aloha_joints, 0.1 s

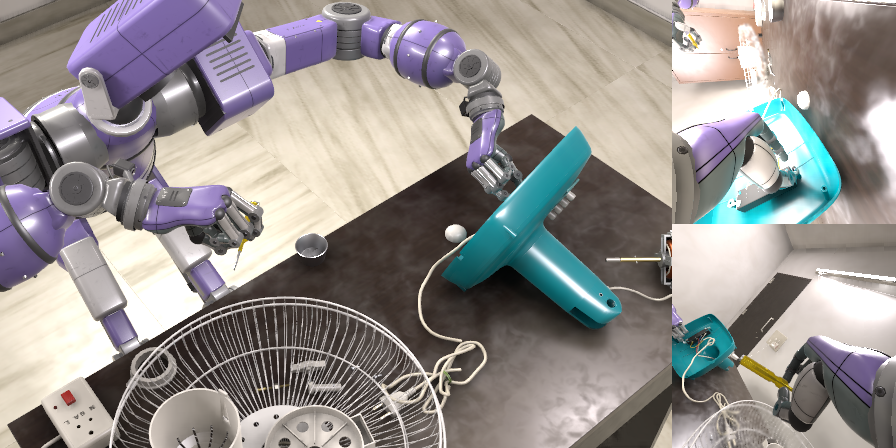R joints 143 53 -73 128 -116 48 -135, 519 -11 292, 48 39 -78, 52 60 61, 2, tips 18 34 106, 19 57 108, 6 45 63, -10 43 55. L joints -2 73 48 93 -54 50 56, 525 508 69, 82 18 -55, -22 97 -1, 8, tips 15 -30 125, 16 -63 125, 6 -44 75, -9 -41 66. Torso joints 214. Camera 1203 -369 1143, -55 40 -73, 61 79 -3
[-0.036, 1.268, 0.836, 1.615, -0.938, 0.867, 0.973, 0.08, 0.015, -0.030, 0.125, 0.016, -0.063, 0.125, 0.006, -0.044, 0.075, -0.009, -0.041, 0.066, 2.491, 0.921, -1.267, 2.235, -2.025, 0.830, -2.352, 0.02, 0.018, 0.034, 0.106, 0.019, 0.057, 0.108, 0.006, 0.045, 0.063, -0.010, 0.043, 0.055, 0.214]

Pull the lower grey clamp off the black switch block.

[-0.031, 1.274, 0.823, 1.609, -0.930, 0.860, 0.965, 0.08, 0.015, -0.030, 0.124, 0.015, -0.063, 0.126, 0.005, -0.043, 0.074, -0.009, -0.041, 0.066, 2.491, 0.921, -1.267, 2.235, -2.025, 0.830, -2.352, 0.01, 0.019, 0.040, 0.103, 0.021, 0.049, 0.104, 0.006, 0.045, 0.063, -0.010, 0.042, 0.056, 0.214]
